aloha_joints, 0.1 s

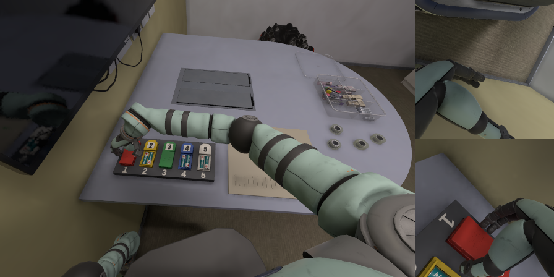R joints 74 11 -64 68 -134 64 159, 507 137 802, -2 -5 -100, 35 93 -5, 54, tips 13 6 104, 17 72 105, 3 73 105. L joints 24 1 -1 11 11 -89 1, 109 305 468, -79 60 -5, 8 19 98, 81, tips 13 10 103, 18 -89 104, 3 -90 105. Torso joints 214. Base. Head -17 46. Camera 152 -23 1326, 54 -21 -81, -29 -96 5
[0.426, 0.015, -0.018, 0.191, 0.186, -1.549, 0.020, 1.00, 0.013, 0.010, 0.103, 0.018, -0.089, 0.104, 0.003, -0.090, 0.105, 1.284, 0.194, -1.115, 1.178, -2.335, 1.115, 2.781, 0.67, 0.013, 0.006, 0.104, 0.017, 0.072, 0.105, 0.003, 0.073, 0.105, 0.214, 0.000, 0.000, 0.000, -0.300, 0.799]

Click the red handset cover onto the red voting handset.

[0.426, 0.015, -0.018, 0.191, 0.186, -1.549, 0.020, 1.00, 0.013, 0.010, 0.103, 0.018, -0.089, 0.104, 0.003, -0.090, 0.105, 1.294, 0.233, -1.136, 1.228, -2.333, 1.172, 2.784, 0.67, 0.013, 0.006, 0.104, 0.017, 0.072, 0.105, 0.003, 0.073, 0.105, 0.214, 0.000, 0.000, 0.000, -0.299, 0.799]
